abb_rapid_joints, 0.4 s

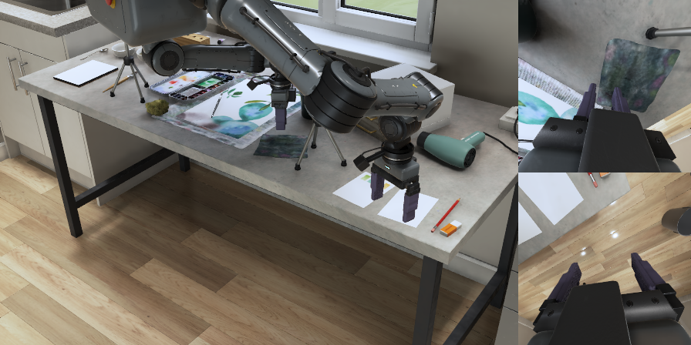R joints 17 64 -40 95 -71 -27 103, 359 -431 133, 0 0 -100, 0 -100 0, 94. L joints 9 0 -3 73 -26 -83 -10, 462 184 48, -3 -4 -100, -63 -78 5, 31. Torso joints 601. Base. Camera -485 -1285 956, 43 73 -53, 85 -52 -4
T_ROB_R: MoveAbsJ [16.6,63.7,-40.0,95.0,-70.7,-27.0,103.3], vmax, fine, tool0;
T_ROB_R: g_MoveTo 94.0;
T_ROB_L: MoveAbsJ [9.2,0.0,-3.1,73.3,-26.3,-83.4,-9.9], vmax, fine, tool0;
T_ROB_L: g_MoveTo 31.4;
Set_torso [600.9];
Set_base [0.0,0.0,0.0];

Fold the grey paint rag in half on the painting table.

T_ROB_L: MoveAbsJ [13.8,1.4,-7.8,61.6,-23.0,-75.5,-10.0], vmax, fine, tool0;
Set_base [0.0,-0.1,0.0];
